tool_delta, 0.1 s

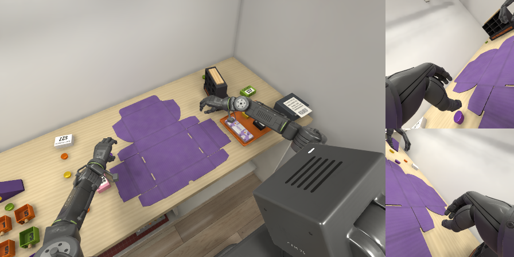R 41 784 722, -49 85 21, -78 -53 33, 10, tips 13 28 105, 17 51 106, 3 51 105, -10 51 102, -23 53 92. L -341 775 495, 3 82 57, -4 57 -82, 48, tips 12 -9 104, 18 -70 105, 3 -70 105, -10 -70 102, -23 -72 92. Base. Camera 865, -1 79 62, 100 2 0

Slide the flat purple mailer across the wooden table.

R496496516500500500499t500500500i500500500m500500500r500500500l500501500 L498503512t500500500i500500500m500500499r500500500l500500500 B500500500
